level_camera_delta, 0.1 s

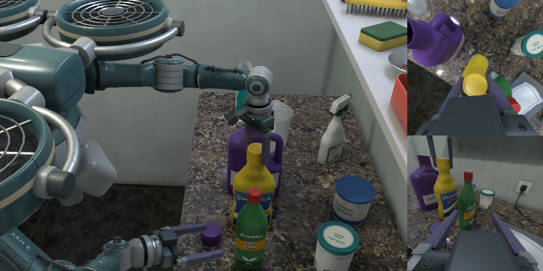R 13 816 707, 87 26 41, 43 -1 -90, 80. L 142 732 933, 5 100 3, 59 0 -81, 52. Camera 1007, 0 58 81, 100 0 0

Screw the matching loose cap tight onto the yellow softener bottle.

R500500500 L500509501500500500493
